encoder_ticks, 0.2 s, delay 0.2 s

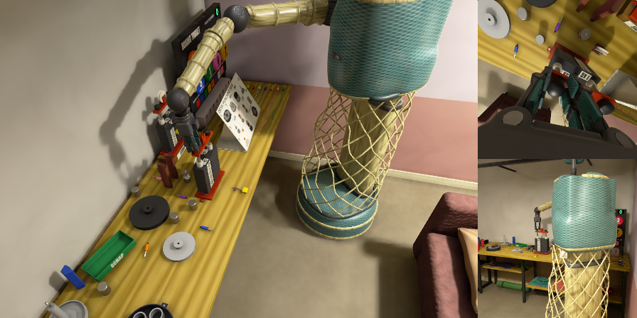R joints 99 6 55 52 -54 -72 -111, 945 27 319, -9 5 -99, -54 -84 0, 30. Torso joints 836. Base. Camera 1154 1056 1194, -27 -67 -69, -90 43 -7
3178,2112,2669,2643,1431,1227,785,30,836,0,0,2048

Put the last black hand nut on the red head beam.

3200,2122,2633,2682,1465,1284,1075,0,835,0,0,2048
